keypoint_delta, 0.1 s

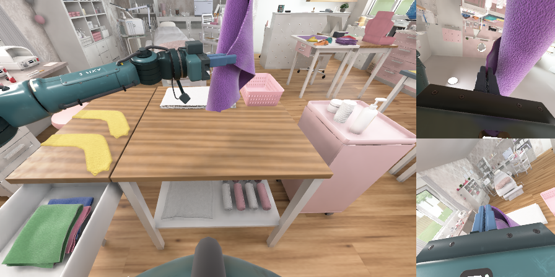R 78 -91 492, -35 4 94, 85 44 30, 3. L 57 117 462, 95 -2 31, -31 -6 95, 3. Base. Head 0 40. Camera 1280, 0 64 77, 100 0 0

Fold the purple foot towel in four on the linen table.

R506523497500469497492464497 L488492493500514497497515506 B500500500
